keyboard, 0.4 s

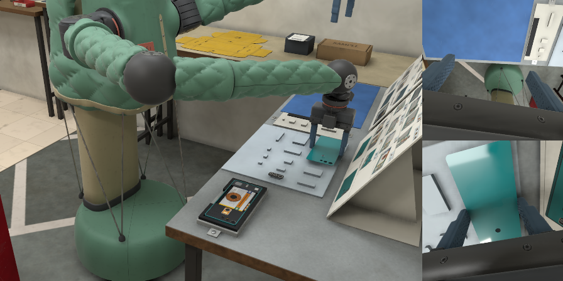R 344 574 1080, 0 100 0, 89 0 -45, 72. L 434 284 1447, 0 100 0, -60 0 -80, 110. Camera 600, 2 46 89, 100 -3 0

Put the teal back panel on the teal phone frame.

R> r18 w1 x2
